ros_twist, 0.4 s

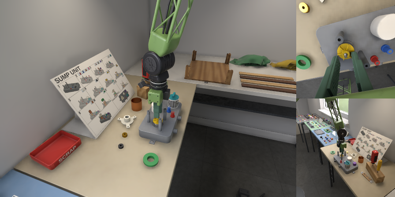R 750 14 89, 0 0 -100, 37 -93 0, 26. Camera 387 480 546, 56 -63 -53, -75 -66 -2

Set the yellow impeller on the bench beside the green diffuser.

twist: {linear: {x: 0.001, y: 0.000, z: -0.055}, angular: {x: 0.00, y: 0.00, z: 0.00}}
gripper: {position: 0.026}
